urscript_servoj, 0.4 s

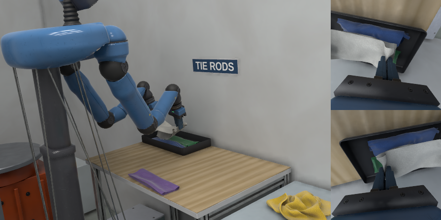R joints -26 30 84 2 -97 26, 600 48 990, 25 17 -95, -3 99 16, 8. L joints 8 23 96 13 -106 -5, 600 244 990, 25 -18 -95, 5 98 -17, 7. Torso joints 737. Base. Camera -689 -1557 1544, 59 78 -22, 78 -61 -9
servoj([-0.4529, 0.5235, 1.4747, 0.0417, -1.6981, 0.4525]) # right
rq_move(234) # right
servoj([0.1470, 0.4009, 1.6745, 0.2248, -1.8464, -0.0901]) # left
rq_move(236) # left
set_torso([0.737])
set_base([0.000, 0.000, 0.0000])

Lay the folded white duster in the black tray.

servoj([-0.4227, 0.5944, 1.3041, 0.0700, -1.6261, 0.4284]) # right
rq_move(236) # right
servoj([0.1348, 0.4714, 1.5130, 0.2066, -1.7870, -0.0986]) # left
rq_move(234) # left
set_base([0.000, 0.000, 0.0002])
